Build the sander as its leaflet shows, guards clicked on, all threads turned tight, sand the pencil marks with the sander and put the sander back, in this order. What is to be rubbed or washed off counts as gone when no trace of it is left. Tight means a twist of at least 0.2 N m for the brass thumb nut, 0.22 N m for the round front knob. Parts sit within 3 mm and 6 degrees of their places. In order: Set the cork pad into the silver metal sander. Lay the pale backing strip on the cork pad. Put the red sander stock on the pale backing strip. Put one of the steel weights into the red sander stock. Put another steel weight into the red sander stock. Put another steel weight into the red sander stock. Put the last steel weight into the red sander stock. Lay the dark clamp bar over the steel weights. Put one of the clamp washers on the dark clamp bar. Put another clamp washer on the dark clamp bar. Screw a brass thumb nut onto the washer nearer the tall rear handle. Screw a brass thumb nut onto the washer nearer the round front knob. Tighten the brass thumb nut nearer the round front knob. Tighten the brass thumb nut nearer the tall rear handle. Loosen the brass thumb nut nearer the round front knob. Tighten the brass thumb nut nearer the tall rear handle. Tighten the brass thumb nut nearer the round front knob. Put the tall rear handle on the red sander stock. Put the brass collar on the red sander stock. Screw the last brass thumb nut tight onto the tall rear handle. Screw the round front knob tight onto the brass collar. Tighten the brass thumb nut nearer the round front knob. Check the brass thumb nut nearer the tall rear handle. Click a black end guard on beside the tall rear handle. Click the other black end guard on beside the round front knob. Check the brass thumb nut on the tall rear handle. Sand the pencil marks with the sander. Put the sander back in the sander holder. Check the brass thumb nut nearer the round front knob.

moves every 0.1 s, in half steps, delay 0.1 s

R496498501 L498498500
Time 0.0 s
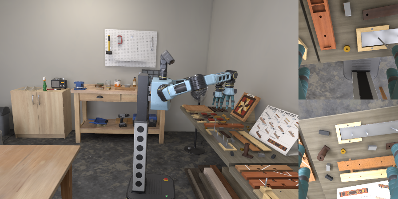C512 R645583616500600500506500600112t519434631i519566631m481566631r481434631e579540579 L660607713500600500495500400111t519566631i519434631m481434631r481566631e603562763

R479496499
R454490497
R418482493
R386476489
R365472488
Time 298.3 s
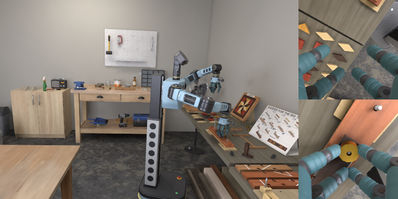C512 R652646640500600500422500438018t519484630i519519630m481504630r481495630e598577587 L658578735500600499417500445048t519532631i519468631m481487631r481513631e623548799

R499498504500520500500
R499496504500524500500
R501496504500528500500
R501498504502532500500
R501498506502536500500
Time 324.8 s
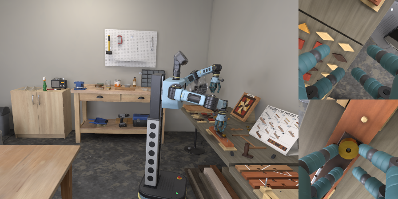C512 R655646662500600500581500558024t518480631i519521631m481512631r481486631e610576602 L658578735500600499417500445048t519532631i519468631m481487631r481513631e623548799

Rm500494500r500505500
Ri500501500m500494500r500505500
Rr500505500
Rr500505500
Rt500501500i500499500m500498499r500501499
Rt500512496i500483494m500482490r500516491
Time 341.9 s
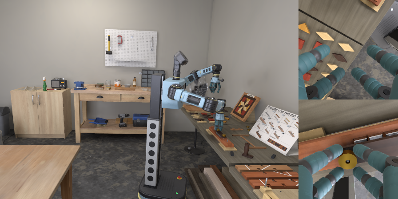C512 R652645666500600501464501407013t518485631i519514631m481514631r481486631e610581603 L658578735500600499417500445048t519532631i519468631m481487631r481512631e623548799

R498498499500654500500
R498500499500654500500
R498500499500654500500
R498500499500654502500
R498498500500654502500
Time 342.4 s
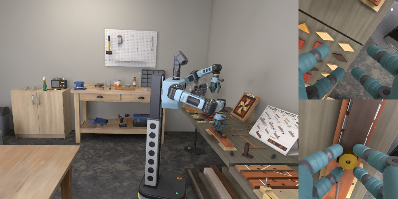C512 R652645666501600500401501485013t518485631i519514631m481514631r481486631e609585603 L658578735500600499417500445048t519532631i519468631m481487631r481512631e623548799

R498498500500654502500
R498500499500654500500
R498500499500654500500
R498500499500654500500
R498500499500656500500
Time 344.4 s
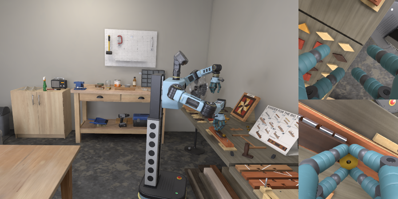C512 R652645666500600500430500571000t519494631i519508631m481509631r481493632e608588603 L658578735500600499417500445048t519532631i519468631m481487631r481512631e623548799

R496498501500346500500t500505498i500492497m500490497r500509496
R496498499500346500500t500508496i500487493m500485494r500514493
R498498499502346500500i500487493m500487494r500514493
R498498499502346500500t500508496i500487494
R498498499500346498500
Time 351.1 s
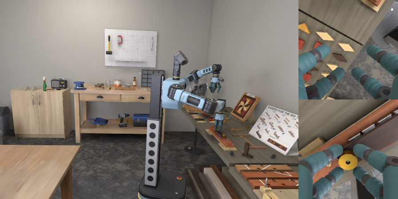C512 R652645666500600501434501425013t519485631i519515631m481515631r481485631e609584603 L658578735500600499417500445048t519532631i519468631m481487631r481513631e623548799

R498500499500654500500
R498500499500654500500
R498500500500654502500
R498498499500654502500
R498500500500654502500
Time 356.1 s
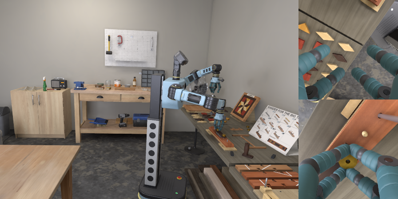C512 R652645666500600500573500568000t519496629i519507632m481503629r481492632e611577603 L658578735500600499417500445048t519532631i519468631m481487631r481512631e623548799

Rt499505498i500486493m500493496r500513493
Rt499498500i500494496m500500499r500505496
Rt499492501i500504499m500508501r500497499
Rt500489502i500507499m500511502r500494500
Rm500512502
Rt500494501i500506500m500511502r500496500
Rt500498500i500503500m500506501
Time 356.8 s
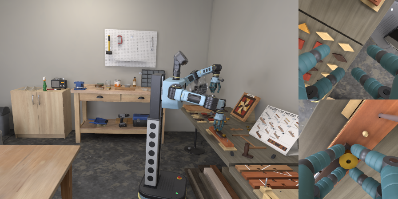C512 R652645666500600500573500568011t519486631i519513631m481512631r481487631e611577603 L658578735500600499417500445048t519532631i519468631m481487631r481512631e623548799

Ri500501500m500501501
Rm500499500
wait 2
R498498499500514500500t500505500i500495500m500495500r500505500
R498498499500532500500m500495500
R498500499500572500500t500505500i500495500m500495500r500505500
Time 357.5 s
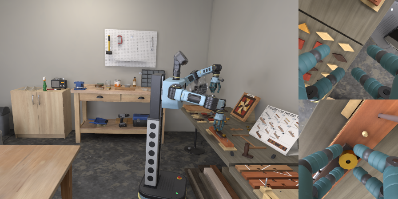C512 R652645666500600500575500566010t519487631i519513631m481513631r481487631e611577603 L658578735500600499417500445048t519532631i519468631m481487631r481512631e623548799

R498500499500610500500t500505500i500495500m500495500r500505500
R498500499500638500500t500505500i500495500m500495500r500505500
R498498499500650500500t500505500i500495500m500495500r500505500
R498498499500654500500t500502499i500497499m500497499r500503499
R498500499500656500500t500505497i500494497m500492496r500507497
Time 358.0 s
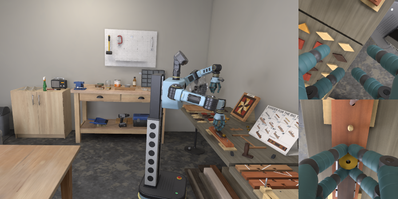C512 R652645666500600500600500493000t519493632i519506631m481508632r481494631e611579603 L658578735500600499417500445048t519532631i519468631m481487631r481512631e623548799

R498500499500656500500t500510495i500488494m500486493r500512494
R498500499500658500500t500511496i500487494m500484493r500513494e498506499
R498498499500658500500m500485493
R498498499500658500500
R498498499500658500500
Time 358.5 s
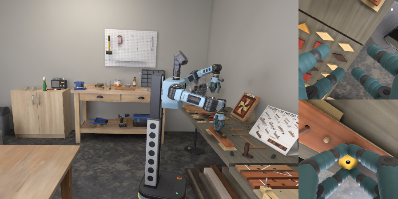C512 R652645666500600500542500409000t519494631i519505631m481507631r481496631e610580603 L658578735500600499417500445048t519532631i519468631m481487631r481512631e623548799

R498498499500656500500
R498498499500656500500
R498500499500656500500
R498500499500658500500
R498500499500658500500
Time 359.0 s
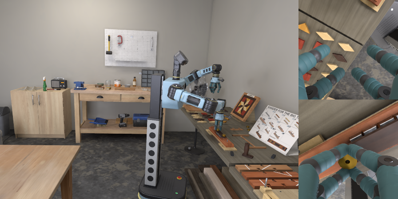C512 R652645666500600501440501420000t519496631i519503630m481507631r481496631e609583603 L658578735500600499417500445048t519532631i519468631m481487631r481513631e623548799

R498500499498658500500t499509496
R498500499500658500500
R500500498500658500500
R500500498500658500500
R500500498500656502500i500488494m500485493
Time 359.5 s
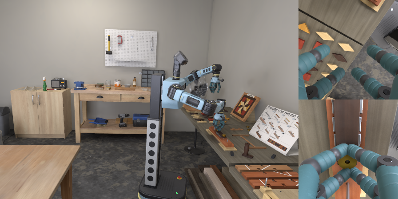C512 R652645666501600500401501514000t519494632i519505631m481507631r481499630e608587603 L658578735500600499417500445048t519532631i519468631m481487631r481512631e623548799

R500500498500656502500
R499500496500656500500m500485493
R499500496500658500500
R497500497500658500500
R497500497500650500500i500489495m500484493r500508496
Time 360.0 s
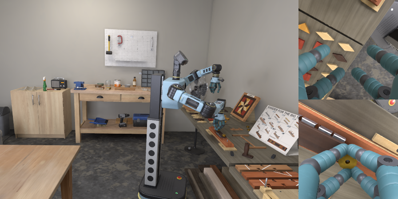C512 R652645666500600500465500594000t519494632i519505631m481509632r481499630e607591604 L658578735500600499417500445048t519532631i519468631m481487631r481513631e623548799

R497500497500610500500
R497500497500564500500t500509496
hold
hold
hold
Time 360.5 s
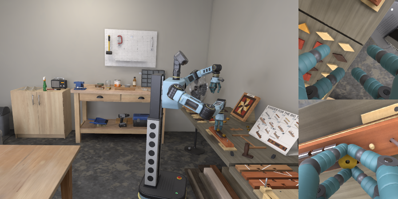C512 R652645666500600500523500597000t519494632i519505631m481509632r481499630e607593605 L658578735500600499417500445048t519532631i519468631m481487631r481512631e623548799

hold
R497500497500486500500t499508496i500491496m500486494r500506497
R497500497500468500500t499501498i500498498m500494496r500498499
R497500497500428500500t499494499i500506500m500502498r500490501
R497500497500390500500t499492499i500509500m500507499r500487502
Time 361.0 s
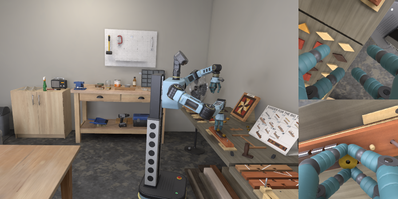C512 R652645666500600500509500600000t519492631i519506630m481508631r481497629e607593604 L658578735500600499417500445048t519532631i519468631m481487631r481512631e623548799

R497498497500360500500t500493500m500507500r500486502
R498498499500348500500i500507500
R498498499500344500500i500503500r500496500
R498500499500342500500r500500501
R498498499500342500500r500501500
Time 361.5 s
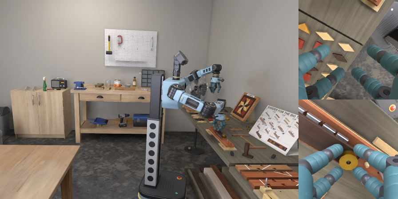C512 R652645666500600500421500562013t519486631i519515631m481514631r481484631e608589603 L658578735500600499417500445048t519532631i519468631m481487631r481513631e623548799

R498498499500342500500
R498498499500342498500
R498500499501342498500
R498500499502342500500
R498498499500342500500
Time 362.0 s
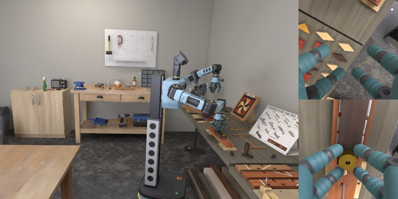C512 R652645666500600500409500459013t519486631i519515631m481515631r481485631e609585603 L658578735500600499417500445048t519532631i519468631m481487631r481512631e623548799

R498498499500342500500
R498498500500342498500
R498498499500342498500
R498498499500342498500
R498498499500342500500
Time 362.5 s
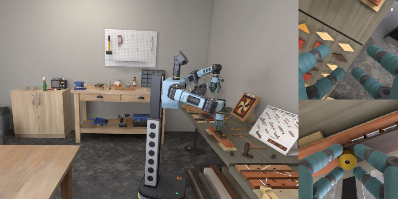C512 R652645666500600500493500400013t519486631i519515631m481515631r481485631e610581603 L658578735500600499417500445048t519532631i519468631m481487631r481513631e623548799

R498500499500344500500
R498500499500344500500
R498498499502342500500
R498500499500342500500
R498498499500342500500
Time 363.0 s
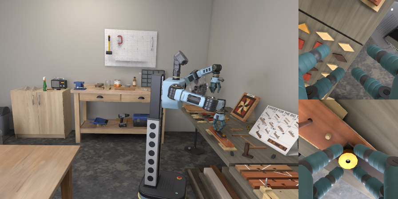C512 R652645666500600500585500447013t519486631i519515631m481515631r481485631e610579603 L658578735500600499417500445048t519532631i519468631m481487631r481513631e623548799

R498498499500342500500
R498498499500342500500
R498500499500342500500
R498500499500350500500
R498500499500390500500
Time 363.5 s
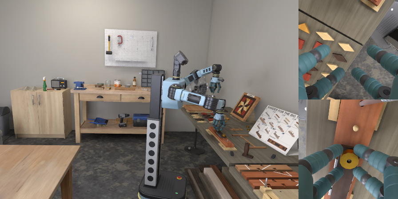C512 R652645666500600500587500549013t519486631i519515631m481515631r481485631e611577603 L658578735500600499417500445048t519532631i519468631m481487631r481513631e623548799

hold
R500498500500474500500
hold
hold
hold
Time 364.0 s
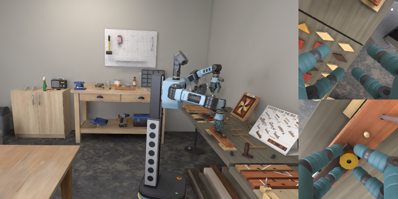C512 R652645666500600500570500571013t519486631i519515631m481515631r481485631e611576603 L658578735500600499417500445048t519532631i519468631m481487631r481513631e623548799

hold
R496500499500514500500t500505500i500496500m500495500r500505500
R496500499500534500500
R498500499500572500500t500505500i500496500m500495500
R498500499500610500500t500505500i500496500m500495500r500505500
R498500499500638500500t500505500i500496500m500495500r500505500
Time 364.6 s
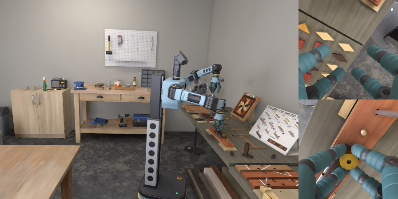C512 R652645666500600500589500546004t519491631i519511631m481510631r481490631e611577603 L658578735500600499417500445048t519532631i519468631m481487631r481512631e623548799

R498498499500652500500t500501500i500496500m500495500r500505500
R498498499500656500500t500499500i500496500m500496500r500504500
R498498499500658500500i500496500
R497500497500658500500t500504499i500498499m500495498r500504498
R497500497500658500500t500508497i500495497m500489495r500508496
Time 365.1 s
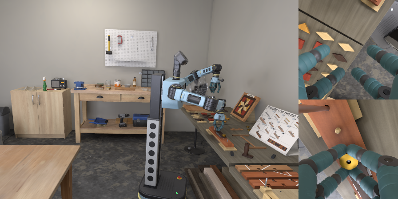C512 R652645666500600500584500446000t519491632i519505631m481508632r481494632e610579603 L658578735500600499417500445048t519532631i519468631m481487631r481513631e623548799

R497500497500658500500t500512495i500490494m500485492r500513493
R498500499500658500500
R498500499500658500500
R497498497500658500500e498508499
R498498499500658500500t499507497i500495497m500490495r500508496
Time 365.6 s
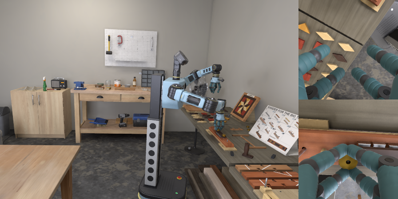C512 R652645666500600501492500400000t519494631i519505630m481507631r481496630e610582603 L658578735500600499416500445048t519532631i519468631m481487631r481512631e623548799

R498498499500658500500
R498498500498658500500i500495498m500488495r500509496
R498500499498660500500t500508497i500493497m500489495r500509496
R498500499500660500500t500509496i500491496m500486493r500509495
R498500499500660500500t500508496i500493497m500488494r500507496
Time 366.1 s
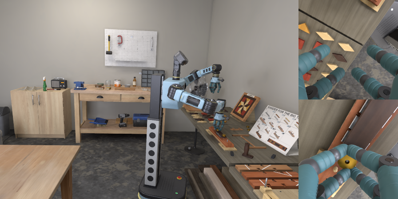C512 R652645666500600500408500460000t519494631i519504629m481507632r481498630e609584603 L657578735500600499417500445048t519532631i519468631m481487631r481512631e623548799

R500500498500658500500i500492496m500486493r500509495
R500500498500658500500t499509496i500491496m500485493
R500500498500658500500
R499500496500660500500
R499500496500660500500
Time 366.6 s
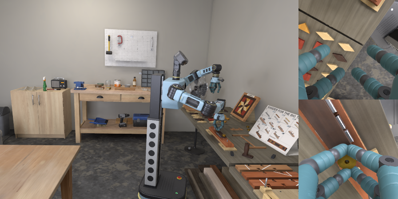C512 R652645667500600500422500562000t519493631i519504629m481508632r481498629e608588603 L658578735500600499417500445048t519532631i519468631m481487631r481513631e623548799

R499500494500660502500
R499500494500660500500
R497500495500652500500m500481491
R498502499500610500500
R498502499500564500500r500504499
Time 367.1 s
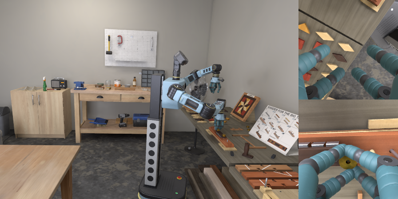C512 R652645666500600500512500599000t519492632i519501627m481511633r481503626e607593604 L658578735500600499416500445048t519532631i519468631m481487631r481513631e623548799

Rt500511495
hold
hold
hold
Rt500506497i500496498m500484492r500501500
R497500497t500496499i500507501m500496496r500490503
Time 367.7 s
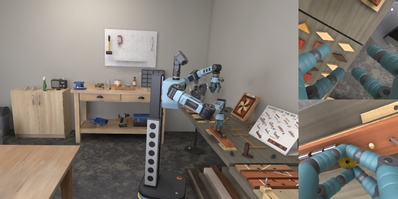C512 R652645666501600500524500597000t519495631i519503628m481511633r481503626e607593604 L658578735500600499417500445048t519532631i519468631m481487631r481512631e623548799

Rt500484501i500518503m500509498r500477505
R498500499500492500500t500480501i500522503m500513498r500473505
R504500499500454502500r500473505
R509498502500410500500
R504498501500376500500m500504500r500494500
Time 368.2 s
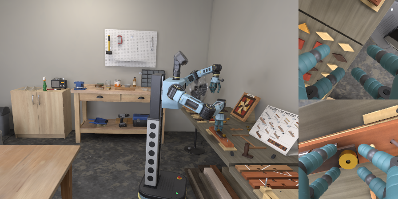C512 R653645666500600500505500600032t519475631i519523631m481523631r481476631e607592605 L658578735500600499416500445048t519532631i519468631m481487631r481513631e623548799

R494500499500358500500r500499500
R489498497500354500500
R489500497500352500500
R493498498500352500500
R496500499500352500500
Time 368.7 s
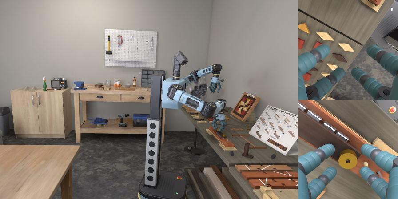C512 R652645666500600500420500560034t519475631i519525631m481525631r481475631e608588603 L658578735500600499417500445048t519532631i519468631m481487631r481512631e623548799

R498498499502352500500
R498498499500352500500
R498498499500352500500
R498498499500350500500
R498500499502350500500
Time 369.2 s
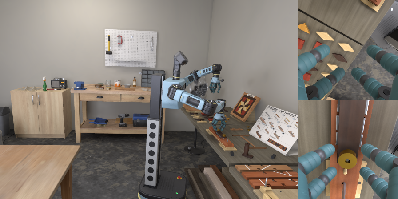C512 R652645666500600500407500463034t519475631i519525631m481525631r481475631e609585603 L658578735500600499417500445048t519532631i519468631m481487631r481512631e623548799

R498500499502352500500
R492500500502352500500
R484498500500352498500
R478498495500352498500
R477498489500352500500
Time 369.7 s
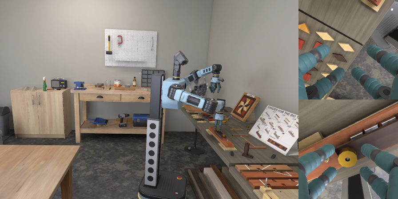C512 R651645666500600500482500402034t519475631i519525631m481525631r481475631e609582602 L658578735500600499417500445048t519532631i519468631m481487631r481512631e623548799

R481500482500352500500
R490500478500352500500
R501498479500352500500
R510500481500352500500
R515498486500352502500
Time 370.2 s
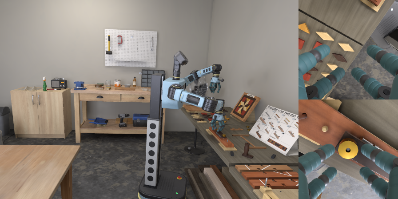C512 R649645663500600500574500433034t519475631i519525631m481525631r481475631e608579599 L658578735500600499417500445048t519532631i519468631m481487631r481512631e623548799

R518498489500350500500
R521498493500350500500
R520500499500350500500
R521504503500352500500
R518506508500360500500
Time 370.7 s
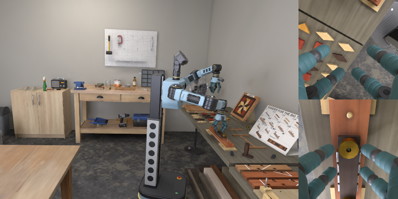C512 R653645662500600500596500529034t519475631i519525631m481525631r481475631e609577601 L658578735500600499417500445048t519532631i519468631m481487631r481513631e623548799

R512506507502396500500
hold
hold
hold
hold
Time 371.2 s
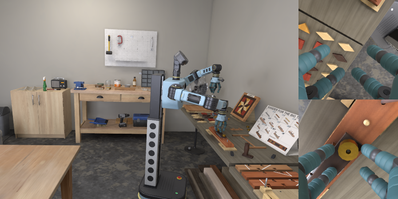C512 R655646663500600500574500568034t519475631i519525631m481525631r481475631e610577602 L658578735500600499417500445048t519532631i519468631m481487631r481513631e623548799

hold
R500498498t500506500i500494500m500495500r500505500
hold
Rt500506500m500495500r500505500
Rt500506500i500494500m500495500r500505500
Rt500501500i500499500m500495500r500505500
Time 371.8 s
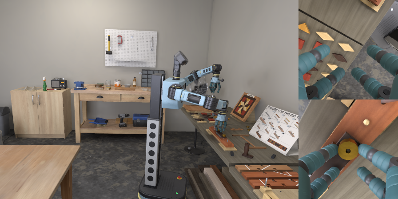C512 R655646663500600501574500568024t519480632i519520632m481520631r481480631e610577602 L658578735500600499417500445048t519532631i519468631m481487631r481512631e623548799

Rm500495500r500505500
Rm500495500r500505500
Rm500495500r500505500
Rm500495500r500505500
Rm500495500r500505500
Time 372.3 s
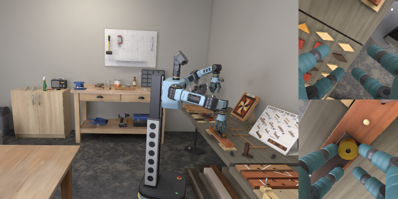C512 R655646663500600501574500568024t519480632i519521632m481512631r481487631e610577602 L658578735500600499417500445048t519532631i519468631m481487631r481512631e623548799

Rm500495500r500505500
Rm500495500r500505500
Rm500495500r500505500
Rt500503499i500497499m500499499r500501499
Rt500513495i500480493m500485492r500516492
Rt500524489i500466482m500471480r500529480
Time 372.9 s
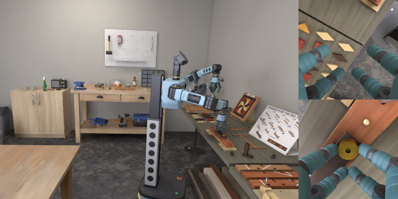C512 R655646663500600501574500568023t519480632i519520632m481507631r481493631e610577602 L658578735500600499417500445048t519532631i519468631m481487631r481513631e623548799

Rt500530484i500458472m500464470r500537470
Rt500528485i500459473m500465471r500535471
Rm500465472
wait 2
R496498499500506500500
R496498499500514500500
R495498497500520500500
